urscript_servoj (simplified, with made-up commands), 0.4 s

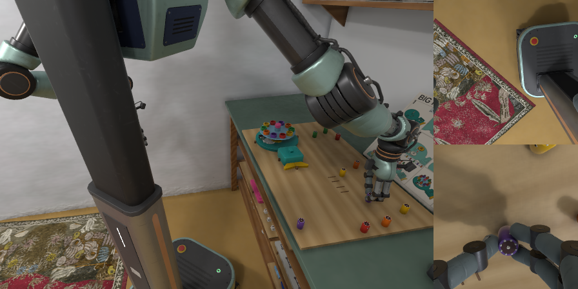R joints -1 44 55 50 -65 129, 335 -602 48, 0 0 -100, -90 -43 0, 9, tips 0 -14 144, 12 12 146, -12 12 146. L joints -48 16 127 11 -77 90, 160 281 110, 0 0 -100, -17 -99 0, 126, tips 0 75 145, 12 -74 147, -12 -74 147. Torso joints 919. Base. Camera -376 -492 608, 70 47 -54, 53 -85 -4
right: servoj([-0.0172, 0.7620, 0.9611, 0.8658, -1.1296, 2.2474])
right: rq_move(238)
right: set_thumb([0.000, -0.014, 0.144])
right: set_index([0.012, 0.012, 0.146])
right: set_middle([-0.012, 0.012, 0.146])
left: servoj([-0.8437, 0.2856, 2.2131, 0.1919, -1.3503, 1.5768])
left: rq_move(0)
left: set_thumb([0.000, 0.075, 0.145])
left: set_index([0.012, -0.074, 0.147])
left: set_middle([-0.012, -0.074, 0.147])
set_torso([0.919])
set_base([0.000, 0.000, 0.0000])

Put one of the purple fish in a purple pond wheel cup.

right: servoj([-0.0932, 0.7531, 1.2566, 0.7963, -1.2495, 2.3658])
right: rq_move(255)
right: set_thumb([0.000, -0.006, 0.142])
right: set_index([0.012, 0.005, 0.144])
right: set_middle([-0.012, 0.007, 0.144])
left: servoj([-0.8426, 0.2869, 2.2123, 0.1934, -1.3507, 1.5774])
set_base([0.000, 0.000, -0.0004])
